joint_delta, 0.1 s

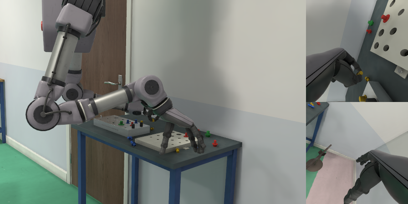R joints -25 12 134 0 -72 0, 335 -329 159, 1 -19 -98, 100 8 -1, 96, tips 15 -12 123, 26 105 124, 5 106 125, -16 106 122, -40 102 103. L joints -12 8 93 -45 -48 29, 420 435 75, 3 58 -82, -96 -21 -18, 1, tips 14 -34 124, 21 -55 126, 5 -44 66, -12 -41 59, -27 -39 54. Torso joints 614. Base. Camera 21 -1318 500, 21 96 -18, 98 -21 3

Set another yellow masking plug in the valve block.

R501497500498500497500 L419603643779513371499t502490497i499510496m500499498r500500499l500499498 B500500500
